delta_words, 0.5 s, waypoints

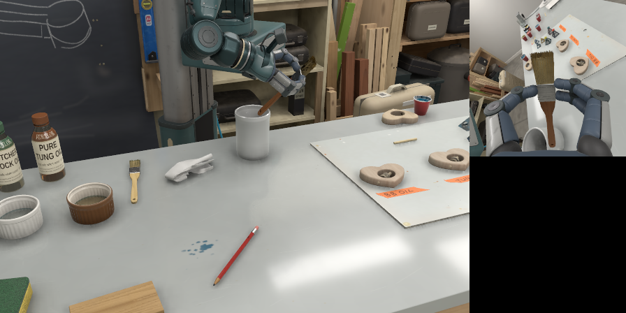R 130 312 939, 87 42 27, 4 48 -88, 21, tips 0 -20 109, 10 15 110, -10 16 109. Camera 548, -1 47 88, 100 2 0

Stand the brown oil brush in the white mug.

R left 60 up 38 away 106 tipnear 20 ccw 1 tipright 26 close 14t500503499i500497499m500499499
